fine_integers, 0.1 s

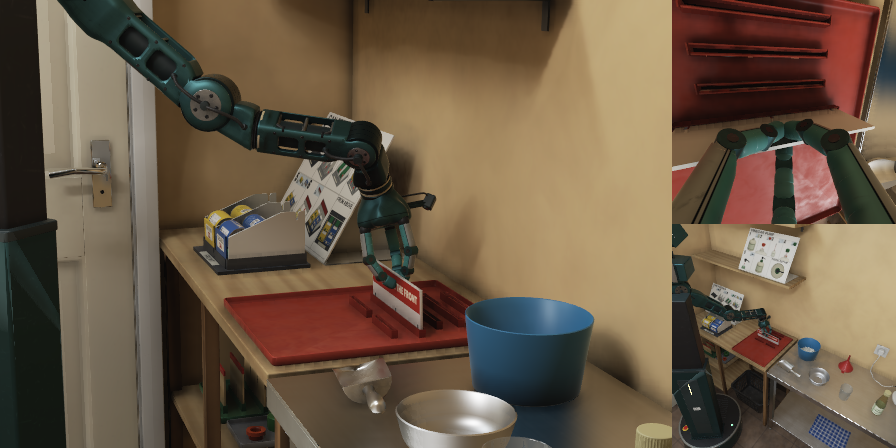R 339 -513 75, -12 -34 -93, -92 -32 23, 1, tips 0 -7 152, 6 4 152, -10 6 153. Base. Camera -1314 -1400 587, 83 51 -22, 52 -85 1
33871,-51301,7466,22998,-15729,1311,85,0,-695,15218,623,360,15179,-1043,602,15318,0,0,0

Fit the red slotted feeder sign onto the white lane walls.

33874,-51319,8651,22996,-15722,1330,95,0,626,14498,-887,-488,14168,899,-464,14142,-27,3,4
